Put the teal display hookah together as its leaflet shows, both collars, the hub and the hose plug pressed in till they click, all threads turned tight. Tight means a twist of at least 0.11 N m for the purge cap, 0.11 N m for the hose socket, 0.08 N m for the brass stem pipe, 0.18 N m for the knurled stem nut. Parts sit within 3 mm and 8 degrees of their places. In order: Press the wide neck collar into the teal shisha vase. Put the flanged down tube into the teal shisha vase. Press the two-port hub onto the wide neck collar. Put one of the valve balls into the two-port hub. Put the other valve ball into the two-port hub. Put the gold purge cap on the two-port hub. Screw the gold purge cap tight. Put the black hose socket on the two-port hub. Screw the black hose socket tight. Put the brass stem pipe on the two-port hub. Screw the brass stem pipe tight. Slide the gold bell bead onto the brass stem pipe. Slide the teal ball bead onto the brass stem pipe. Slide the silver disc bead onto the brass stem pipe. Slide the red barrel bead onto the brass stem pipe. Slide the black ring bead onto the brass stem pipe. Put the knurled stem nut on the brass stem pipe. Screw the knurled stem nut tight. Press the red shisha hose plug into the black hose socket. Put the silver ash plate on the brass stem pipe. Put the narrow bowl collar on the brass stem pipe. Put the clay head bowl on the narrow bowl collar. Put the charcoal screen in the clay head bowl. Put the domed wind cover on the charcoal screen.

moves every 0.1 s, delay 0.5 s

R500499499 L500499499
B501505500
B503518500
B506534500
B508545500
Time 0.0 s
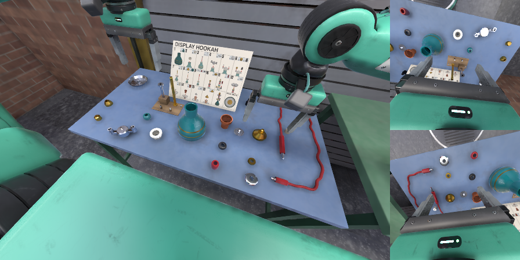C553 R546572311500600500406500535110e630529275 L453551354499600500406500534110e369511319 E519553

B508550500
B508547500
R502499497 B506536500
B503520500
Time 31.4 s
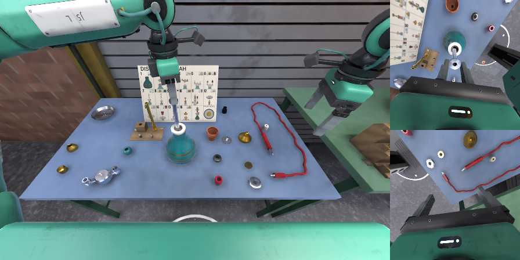C548 R584568323500600500536500593110e650538263 L478563340504600500524499403029e386516318 E500548

L499527499e499511504
L499532499e499513505
L499532499e499513505
L499530499
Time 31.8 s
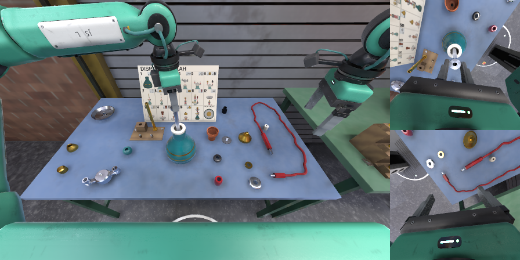C548 R584568323500600500536500593110e650538263 L477569340504600500524499403029e385519319 E500548

L499527499
L499519499
L499511499
L499504499
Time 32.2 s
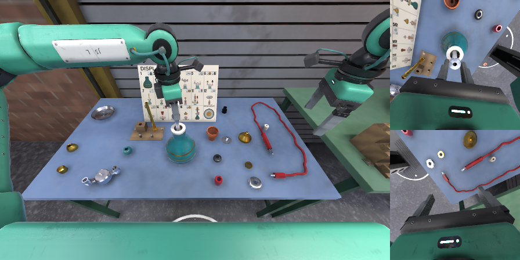C548 R584568323500600500536500593110e650538263 L477581340504600500524499403029e385524321 E500548

hold
hold
L499500500500500500513
hold
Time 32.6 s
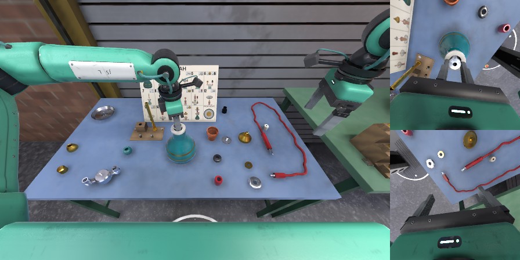C548 R584568323500600500536500593110e650538263 L478591340504600499524499403029e385528323 E500548

L499499499
hold
L498498498500500500536
L491494496
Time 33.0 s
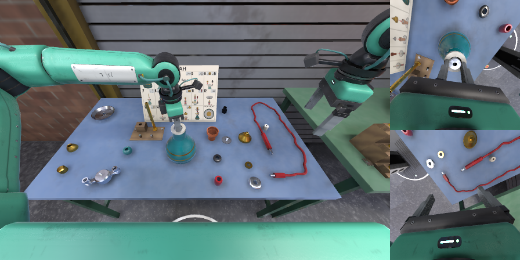C548 R584568323500600500536500593110e650538263 L478592340504600499524499403035e385528323 E500548

L481491492
L468497486
L457507480500501500500
R499499499500500500500 L452513478500501501500e458510471
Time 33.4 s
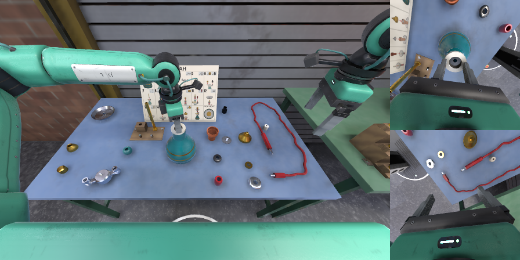C548 R584568323500600500536500593110e650538263 L477592340504600499524499403063e385528323 E500548

R499499499 L452514479500501501500e459511468
L453514479500501501500e460513465
L452515479500501501500e461516461
L452516478500501501500
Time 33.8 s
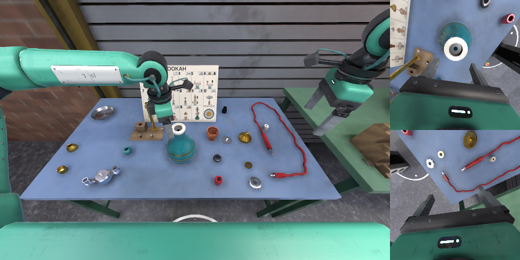C548 R584568323500600500536500593110e650538263 L465592335504600499524499403078e372530316 E500548

L453517478500501501500
L454518478500501501500
L454518479500501502500
L455520479
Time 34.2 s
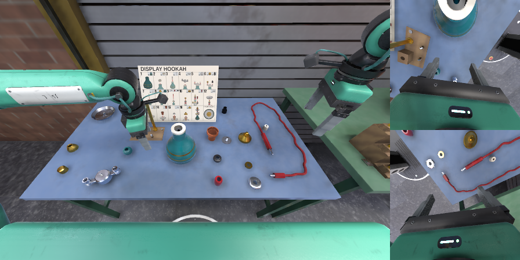C548 R584568323500600500536500593110e650539263 L445598327503600500522499402078e355535301 E500548

L456521479
L457521480500501501500
L459520481
L467517484
